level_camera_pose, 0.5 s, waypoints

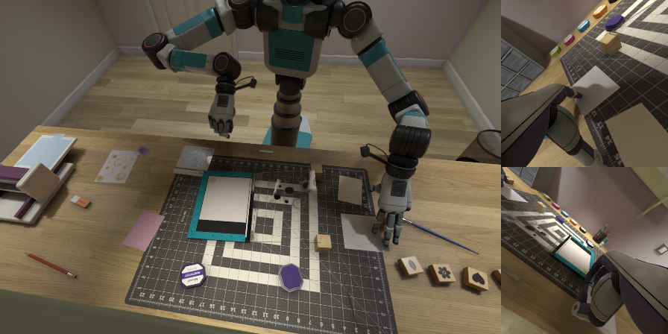R -93 569 554, -3 97 -23, -14 -23 -96, 6, tips 17 30 104, 18 66 105, 7 36 86, -9 31 78, -19 32 71. L 339 627 306, 2 99 13, 14 -14 98, 93, tips 17 14 121, 23 -113 115, 4 -149 98, -17 -142 92, -26 -54 107. Camera 1403, -3 80 60, 100 3 0
R477642389497597477486477404006t500500500i500500500m500500500r500500500l500500500 L585657326502599513514486598093t500500500i500500500m500500500r500500500l500500500

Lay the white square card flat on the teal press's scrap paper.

R477642388497597477486477404006t500499500i500500499r500500499l500500501 L584654322495599513513488598093m500500501
